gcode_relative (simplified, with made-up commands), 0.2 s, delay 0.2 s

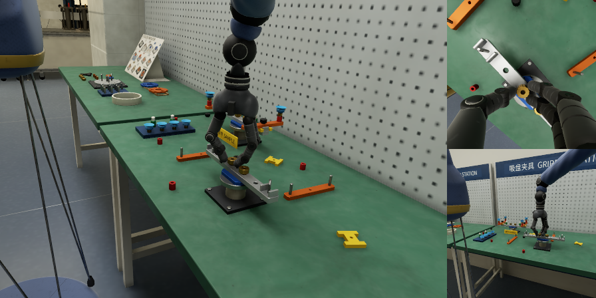R 562 -383 109, 1 0 -100, 72 -69 1, 19, tips 0 -21 177, 15 21 179, -15 20 179. Base. Camera 152 -1046 446, 46 80 -38, 88 -48 6

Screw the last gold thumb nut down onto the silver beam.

G91 G1 X0.5 Y0.0 Z-0.1 A0.1 B0.1 C-1.6 S1.7
M100 (thumb) 0.0 3.7 -1.6
M100 (index) 0.0 -1.7 -1.4
M100 (middle) 0.0 -0.2 -1.6
